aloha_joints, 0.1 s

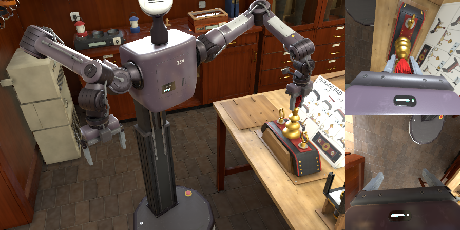R joints 28 136 -15 134 -73 41 122, 284 -394 408, 0 0 -100, 0 100 0, 110. L joints -21 114 7 102 -71 19 101, 412 470 272, 0 0 -100, 18 98 0, 38. Torso joints 835. Base. Camera 1049 -622 1061, -69 45 -57, 59 81 -7
[-0.364, 1.987, 0.131, 1.780, -1.232, 0.325, 1.759, 0.34, 0.494, 2.372, -0.267, 2.333, -1.269, 0.724, 2.133, 1.00, 0.835, 0.000, 0.000, 0.000]

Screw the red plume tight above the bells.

[-0.364, 1.987, 0.131, 1.780, -1.231, 0.325, 1.758, 0.01, 0.494, 2.372, -0.267, 2.332, -1.269, 0.724, 2.133, 1.00, 0.835, 0.000, 0.000, 0.000]
